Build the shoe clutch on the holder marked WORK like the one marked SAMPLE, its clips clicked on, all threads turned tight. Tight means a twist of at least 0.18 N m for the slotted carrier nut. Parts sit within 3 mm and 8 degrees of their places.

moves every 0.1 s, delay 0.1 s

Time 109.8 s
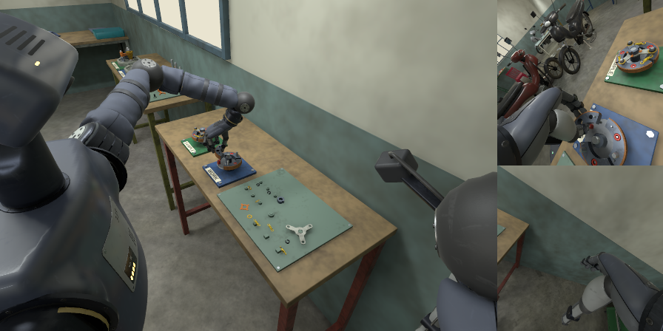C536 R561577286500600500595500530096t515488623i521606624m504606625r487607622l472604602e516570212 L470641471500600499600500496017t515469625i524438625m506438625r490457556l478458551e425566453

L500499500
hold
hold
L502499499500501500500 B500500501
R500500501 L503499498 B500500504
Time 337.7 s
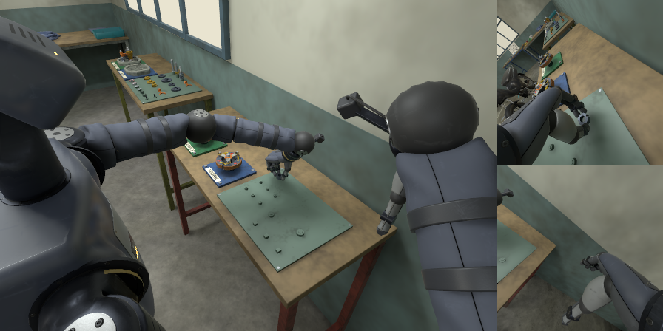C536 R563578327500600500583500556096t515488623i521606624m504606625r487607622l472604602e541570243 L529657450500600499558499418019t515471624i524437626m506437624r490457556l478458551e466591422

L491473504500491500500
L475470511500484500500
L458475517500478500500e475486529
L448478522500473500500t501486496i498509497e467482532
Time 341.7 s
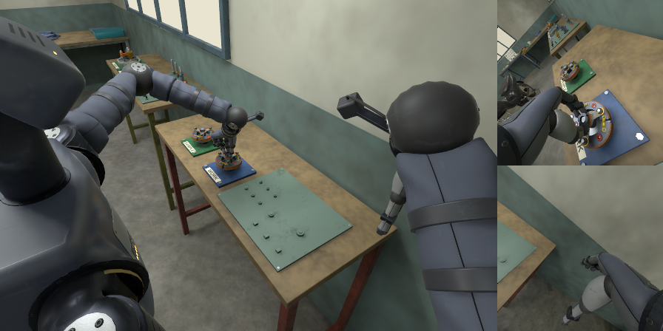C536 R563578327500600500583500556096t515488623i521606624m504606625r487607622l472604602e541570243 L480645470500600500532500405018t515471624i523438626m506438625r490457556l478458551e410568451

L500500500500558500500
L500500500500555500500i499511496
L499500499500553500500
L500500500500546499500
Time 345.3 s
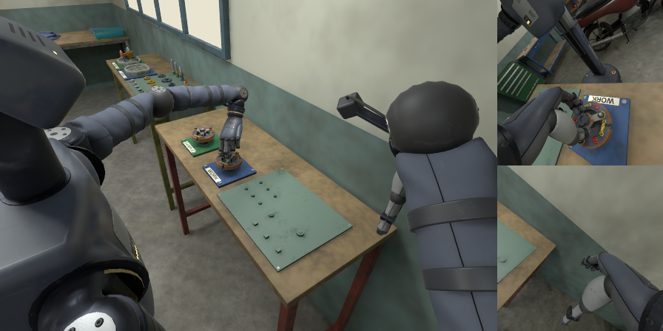C536 R563578327500600500583500556096t515488623i521606624m504606625r487607622l472604602e541570243 L481646470500600500527500596030t515476625i524430626m506431625r490459564l479461559e431584447

L500500500498476500500
L499499500498461500500e462499511
L499499500499450500500
L498499500500446500500e436495510
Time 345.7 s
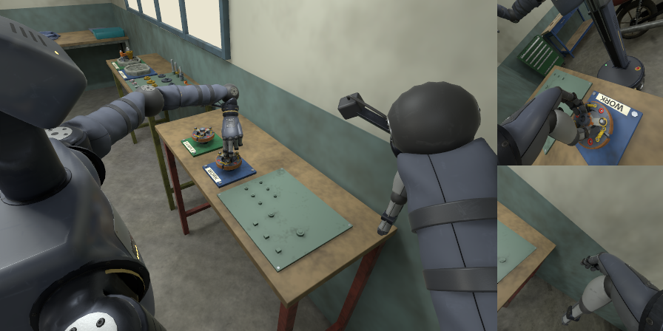C536 R563578327500600500583501556096t515488623i521606624m504606625r487607622l472604602e541570243 L481646471500600498472502596030t515476625i524430626m506431625r490459565l479461560e416584451

L499499500500446499500
L500499500500446499500e440492500
L500499499500448499500
Re500500500 L499500499500455499500e460490495
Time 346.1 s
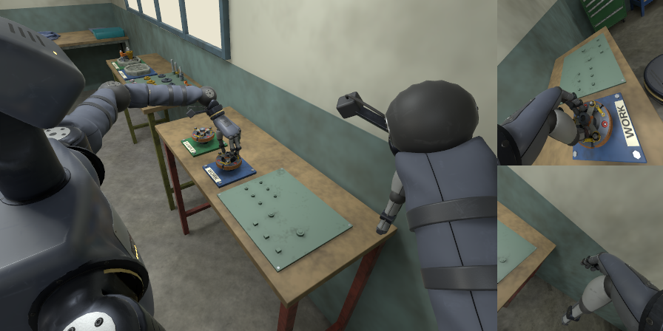C536 R563578327500600500583500556096t515488623i521606624m504606625r487607622l472604602e541570243 L480645471501600499411501546030t515476625i524430626m506431625r490459565l479461560e391581451

L499500499500461499500
L500500500500464499500
L500500499500467500500
L500500499500469500500
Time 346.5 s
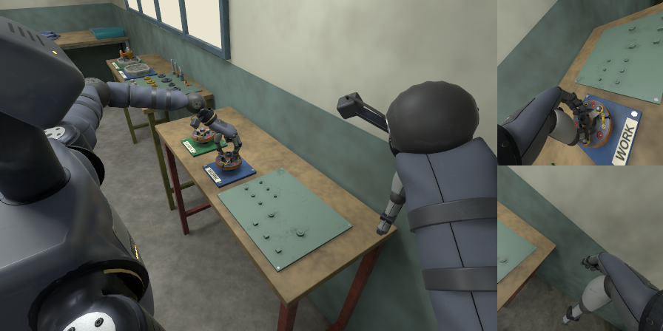C536 R563578327500600500583500556096t515488623i521606624m504606625r487607622l472604602e541570243 L480646471502600500400502499030t515476625i524430626m506431625r490459565l479461560e383578450

L500500499500470500500
L500500500500469500500
L500500500500467500500
L501500500501466500500
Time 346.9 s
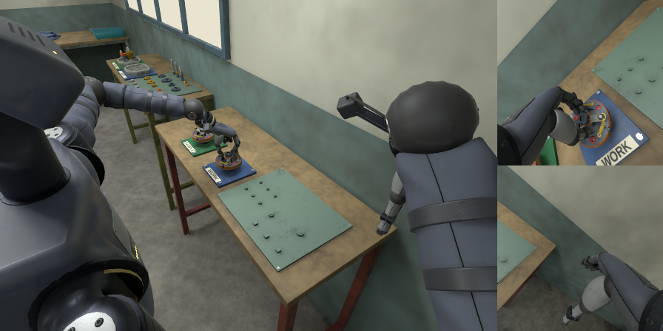C536 R563578326500600500583500556096t515488623i521606624m504606625r487607622l472604602e541570243 L480646470502600501411502455030t515476625i524430626m506431625r490459565l479461560e380577449

L501499501501461500500
L501499500500455500500
L501500500500451500500e539496506
L501500500501448500500
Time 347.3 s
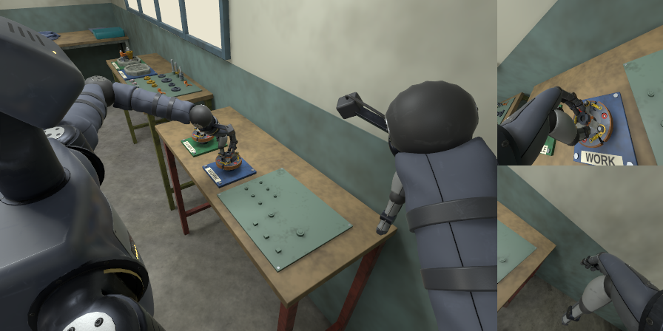C536 R563578327500600500583500556096t515488623i521606624m504606625r487607622l472604602e541570243 L480646470501600502453502412030t515476625i524430626m506431625r490459565l479461560e387577451

L501499501501446500500
L500500500500445500500e554499499
L500501499499445501500
L501499499499446501500
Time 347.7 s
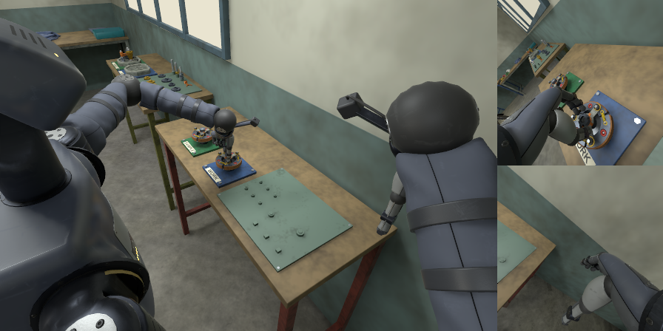C536 R563578327500600500583500556096t515488623i521606624m504606625r487607622l472604602e541571244 L480645471500600503531503405030t515476625i524430626m506431625r490459565l479461560e408577452

L500500499499446501500
Re500500499 L500501499499446501500e541500489
L500501499500455501500e533490489
L501499500501473500500e519492493
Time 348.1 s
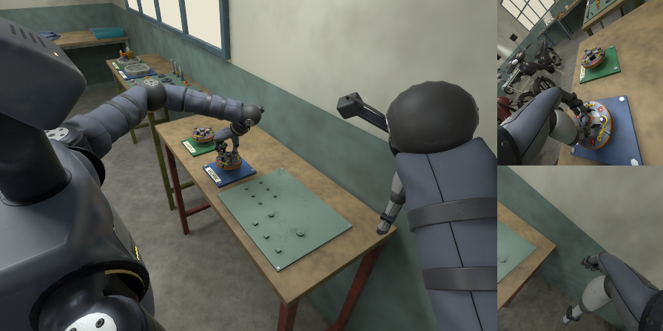C536 R563578327500600500583500556096t515488623i521606624m504606625r487607622l472604602e541571244 L480646470498600501590503456030t515476625i524430626m506431625r490459565l479461560e426579449

L500500500500489500500t500494500i500506500m500505500
hold
Lt500494500i500507500m500505500
Lt500500499i500507500m500505500
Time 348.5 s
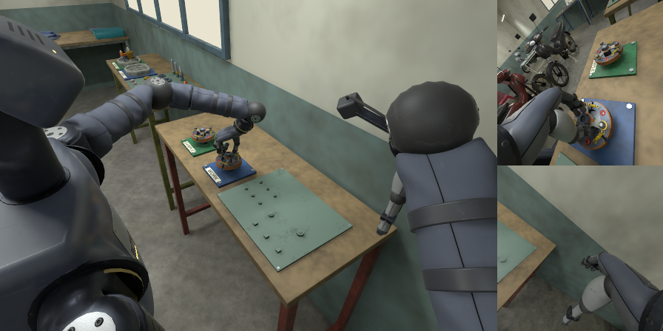C536 R563578326500600500583500556096t515488623i521606624m504606625r487607622l472604602e541570243 L480646470497600501596503472022t515472625i524435626m506435625r490459565l479461560e432577447

Li500502499m500505500
Lt500498499i499503499m500501500
Lt501490498i499505498m500502498l500500499
Lt501483496i498508498m500504497r500500497l500500497
L500500500500510500500l501500497e496493501
L499500500500533500500m500505498r500500497
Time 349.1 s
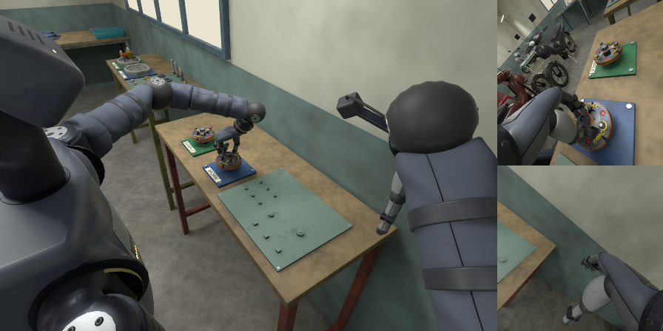C536 R563578327500600500583500556096t515488623i521606624m504606625r487607622l472604602e541570243 L480646470497600501596503472019t515471624i524437626m506437625r490459565l479461559e432577447

L499500500500550500500i499509497m500506498r500500497l501499497
L499500500500556500500i499510497e463487509
L499500501500556500500t502484495m500507497r500500497
L499500500500556500500t502481495i498511497m500508497r500500497l500500498
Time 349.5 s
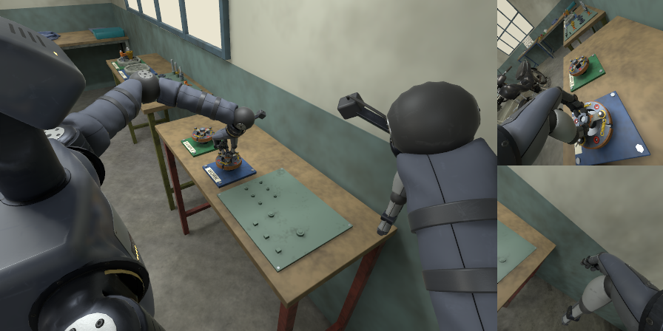C536 R563578326500600500583500556096t515488623i521606624m504606625r487607622l472604602e541570243 L480646470498600503550503414018t515471624i524438626m506437625r490459561l479460555e416571451

L499500500499556500500t502481494l500500498e447498504
L500500500499557500500r500499497l500500498
L500500500500555499500i498511496l500499498
L499501500500551499500e456507496
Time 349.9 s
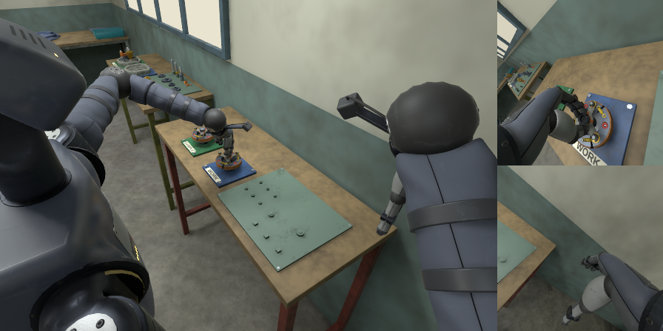C536 R563578327500600500583500556096t515488623i521606624m504606625r487607622l472604602e541571244 L480646470500600502478502402018t515470624i524437626m506437625r490459558l479460553e398571451

L500501500500547500500
L500501500500540500500r499499499l500499499
L500500500499532500500
L500501500499529500500
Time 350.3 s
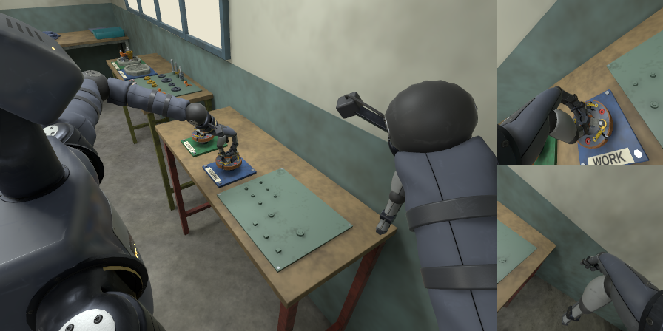C536 R563578327500600500583500556096t515488623i521606624m504606625r487607622l472604602e541570243 L480646470502600502417502445018t515470624i524437626m506437625r490458556l478459551e382573449

L500501500499529500500
L499500500500529500500t503484495i498510497r500499500e499508500
L500500500500529500500t503482495i498511497e500515501
L500500501500529500500
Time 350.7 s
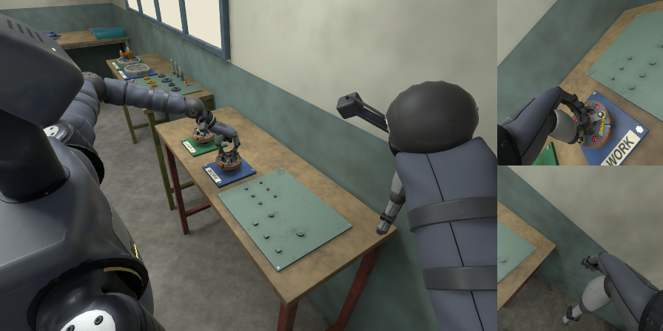C536 R563578327500600500583500556096t515488623i521606624m504606625r487607622l472604602e541571243 L480646471502600501401502484018t515470624i524437626m506437625r490457556l478458551e381577449

Re500499500 L500501500500531500500e511512503
L500501500500536500500t502482494
L500501500500540500500
L500501500500546500500
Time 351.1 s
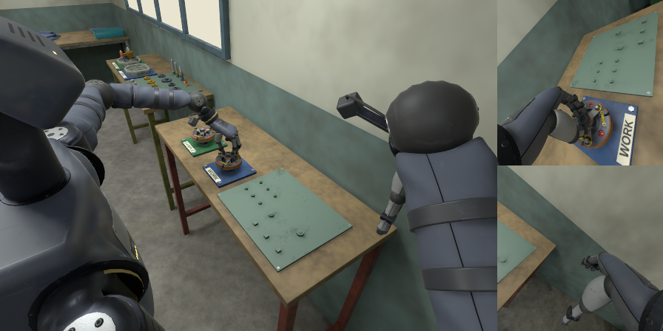C536 R563577326500600500583500556096t515488623i521606624m504606625r487607622l472604602e541570243 L480646471502600500404502526018t516470624i524437626m506437625r490457556l478458551e386581451

L500501499500552500500e551505504
L500501499500556500500
L500501499500557501500
L500501499500557501500
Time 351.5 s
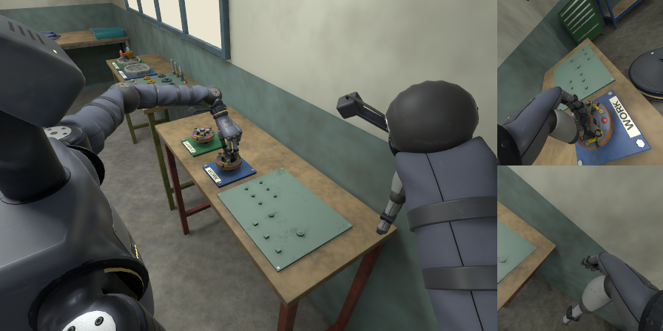C536 R563578327500600500583500556096t515488623i521606624m504606625r487607622l472604602e541570243 L481646471502600498448503585018t515470624i524438626m506438625r490457556l478458551e407583452

L500501500501557501500e566501484
L500500499501544501500t501490498i499505499m500504499
L500500500501522501500t500499500i500499500m500499500
Lt499501500i500498500m500498500
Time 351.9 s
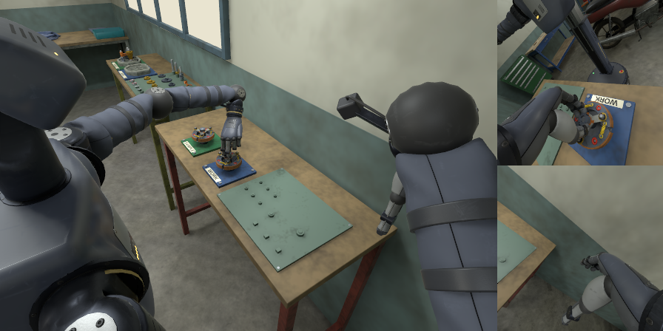C536 R563578326500600500583500556096t515488623i521606624m504606625r487607622l472604602e541571243 L481646470500600497526503597019t517472625i524438626m507439625r490457556l478458551e433585446

Lt499502500i500497500m500496500
Lt499503500i500496500m500496500
Lt500504499i500494499m500495500r500501502l500501501
L500499500m500496500r500500504l501502505
